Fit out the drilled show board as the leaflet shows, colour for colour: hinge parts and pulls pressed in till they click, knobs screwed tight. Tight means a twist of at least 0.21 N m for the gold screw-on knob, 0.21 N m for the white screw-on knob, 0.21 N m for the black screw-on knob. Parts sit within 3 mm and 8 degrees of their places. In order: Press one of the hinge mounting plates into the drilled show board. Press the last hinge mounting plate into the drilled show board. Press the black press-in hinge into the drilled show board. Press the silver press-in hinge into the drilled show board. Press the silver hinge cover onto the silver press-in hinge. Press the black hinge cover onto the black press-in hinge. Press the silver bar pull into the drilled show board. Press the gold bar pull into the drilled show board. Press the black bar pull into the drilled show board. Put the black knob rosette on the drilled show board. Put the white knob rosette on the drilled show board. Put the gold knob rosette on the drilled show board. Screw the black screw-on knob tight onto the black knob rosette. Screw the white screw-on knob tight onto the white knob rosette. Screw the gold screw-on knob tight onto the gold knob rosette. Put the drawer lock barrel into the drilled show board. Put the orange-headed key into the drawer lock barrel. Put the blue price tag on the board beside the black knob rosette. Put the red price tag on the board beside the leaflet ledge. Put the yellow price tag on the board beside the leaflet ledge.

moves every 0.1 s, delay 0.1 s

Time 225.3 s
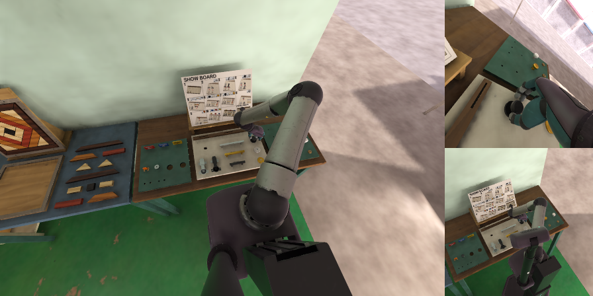C562 R556706383500600500596500527035t516522625i524571625m506572626r490539565l478539559e571584339 E488560

R497499498500428500500m501500499r500501501e523477477
R497499497500429500500t499501499
R498500496500429500500e538488470
R498500496500429500500e545495466
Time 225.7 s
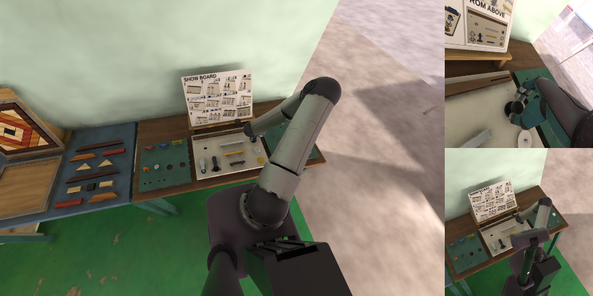C562 R555705384501600500548500588035t516522624i524571625m507572625r490540566l478539559e579577332 E488560

R499500496500429501500e552504462
R500499495500429501500t499501500e556514458
R501499495500428501500
R503499496500428500500
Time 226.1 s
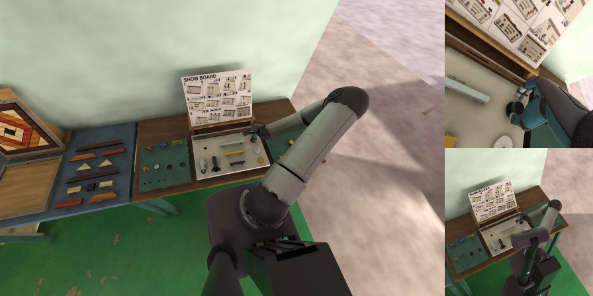C562 R553705383500600499471501596034t515522624i524571625m507572625r490540566l478539559e594579321 E488560

R505499497501429500500t499501500
R507500498501429500500t499502500e532548482
R507499498501429501500e517550499
R505499499500429501500e501544515
